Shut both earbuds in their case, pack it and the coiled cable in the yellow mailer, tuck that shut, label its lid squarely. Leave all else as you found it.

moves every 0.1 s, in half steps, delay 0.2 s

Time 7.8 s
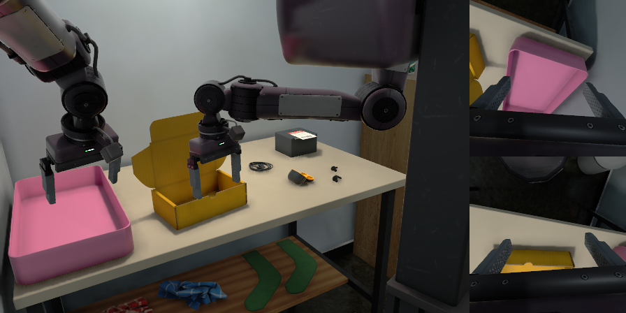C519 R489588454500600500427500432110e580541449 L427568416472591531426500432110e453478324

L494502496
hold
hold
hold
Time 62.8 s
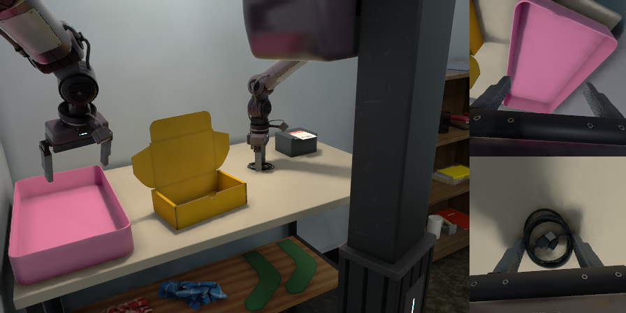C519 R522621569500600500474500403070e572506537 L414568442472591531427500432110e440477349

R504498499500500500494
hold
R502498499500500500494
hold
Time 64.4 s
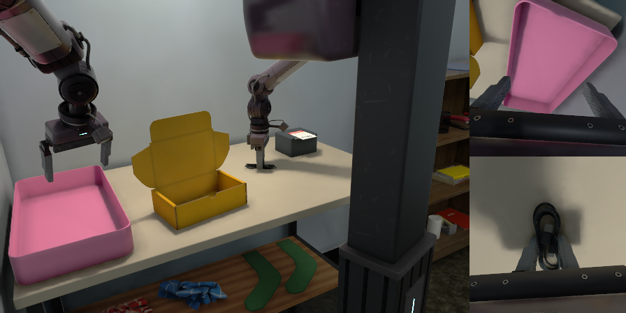C519 R522621569500600500474500403028e572506537 L414568442472591531427500432110e440478349

hold
hold
R504500499500500500494
hold
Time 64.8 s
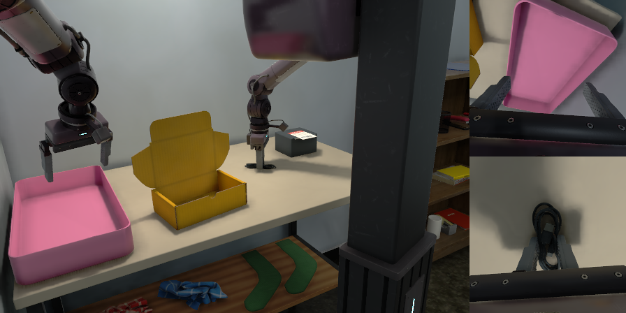C519 R521621569500600500474500403027e572506537 L414568442472591531427500432110e440478349

R504496499
R504482499500500500494
R500468496
R501458478e527476516
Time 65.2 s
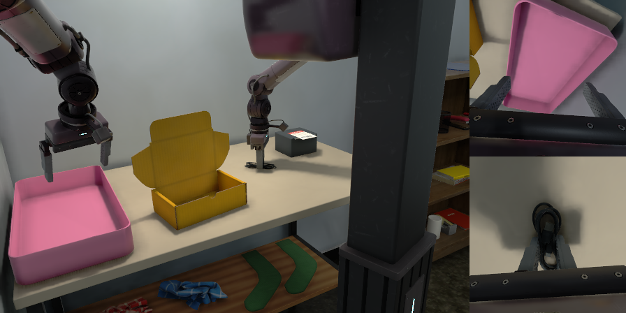C519 R522620569500600500474500403024e572506537 L413568442472591531427500432110e440478349

R503454456501500502500
R504456426503498501494
R504460402503496501500
R504464390
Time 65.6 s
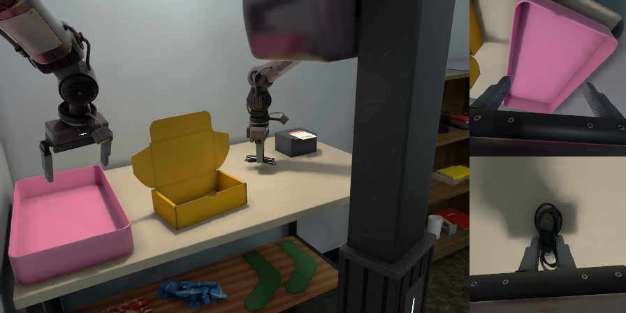C519 R522612564500600500475500403023e580502540 L414568442472591531427500432110e440477349

R500464391501498502504
R493468396501496502500
R485472403501496502500
R475476409501496502500e470510499
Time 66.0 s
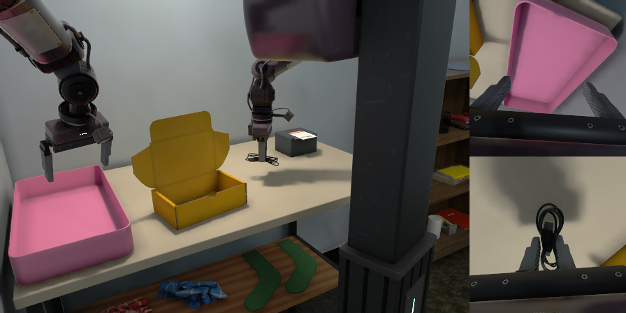C519 R522604542499600502477502403022e589501540 L414568442472591531427500432110e440478349

R462482414
R445488420502498499500
R429494428503496501500
R413500438
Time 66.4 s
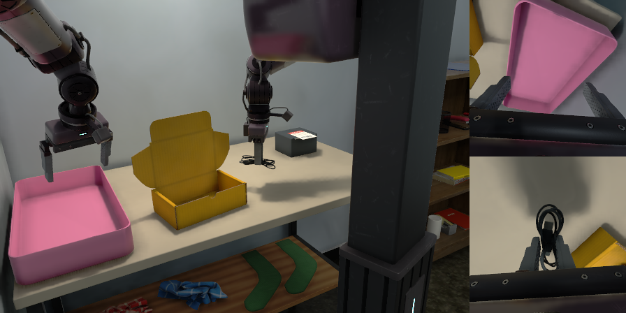C519 R516599522497600503479503402022e585503539 L414568442472591531427500432110e440478349

R405504446503498501500
R410506453503498501500
R424508462501496502500
R445520473501498504500e442504470
